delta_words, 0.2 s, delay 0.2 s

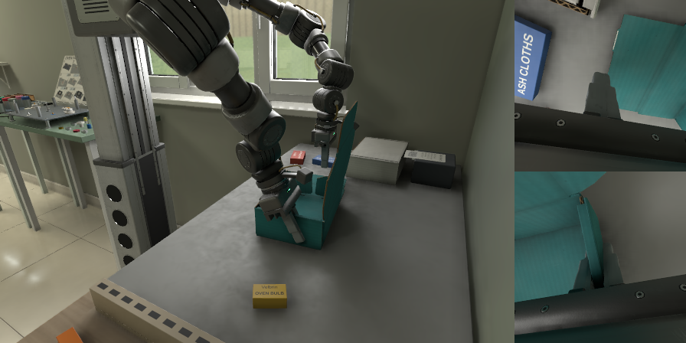R 82 396 572, 42 89 -17, -41 2 -91, 9. L 213 379 948, 1 100 -1, -42 0 -91, 0. Base. Camera 1224, -1 39 92, 100 3 0

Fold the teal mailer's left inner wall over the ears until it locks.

R down 13 near 1 tipright 1 close 2 L right 4 down 2 near 3 tipaway 0 B500500500
